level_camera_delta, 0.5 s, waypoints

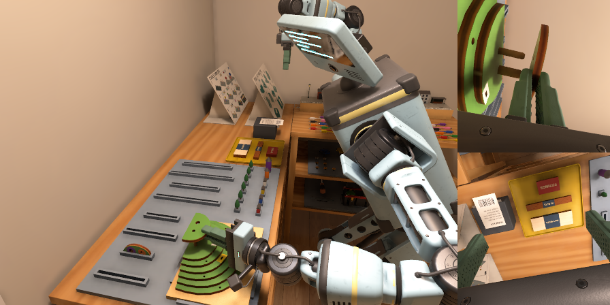R 230 240 1247, 0 100 0, -23 0 -97, 110. L -64 517 574, -83 5 55, -4 -100 3, 7. Base. Camera 635, -1 46 89, 100 2 0

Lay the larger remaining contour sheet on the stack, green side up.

R500500500 L501505500500500500493 B500500500
